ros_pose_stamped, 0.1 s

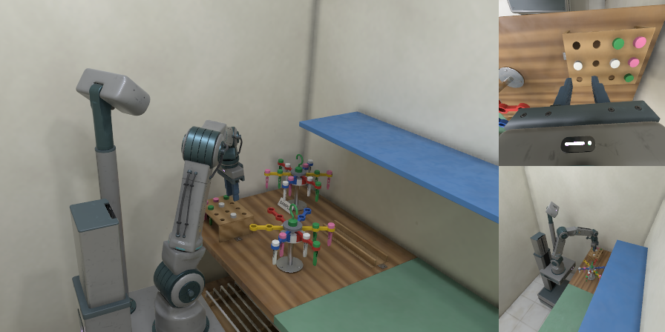R 375 317 158, 12 1 -99, -9 100 0, 35. Base. Camera -286 -1035 934, 43 81 -40, 89 -46 3
pose: {position: {x: 0.3748, y: 0.3172, z: 0.1584}, orientation: {x: -0.047, y: 0.997, z: 0.001, w: 0.059}}
gripper: {position: 0.0347}
base: {forward: 0.0000, left: 0.0000, turn_left: 0.000}

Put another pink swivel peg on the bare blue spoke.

pose: {position: {x: 0.3698, y: 0.3718, z: 0.1512}, orientation: {x: -0.048, y: 0.997, z: 0.003, w: 0.059}}
